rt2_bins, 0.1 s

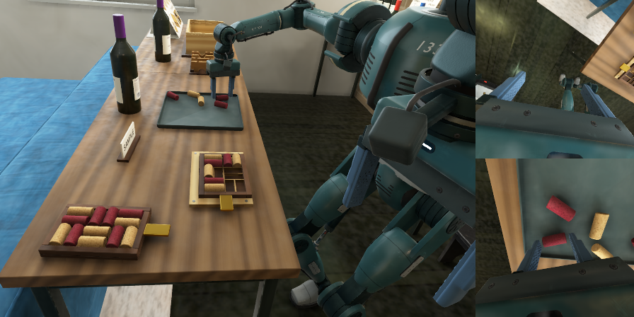R 319 -526 852, 0 0 -100, 100 2 0, 55. L 467 361 1087, 0 0 -100, 0 -100 0, 110. Base. Camera 698 490 1302, -35 -75 -56, -93 37 8

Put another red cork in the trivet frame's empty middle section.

0 128 128 128 128 128 128 159 128 128 128 128 128 128 0 128 128 128
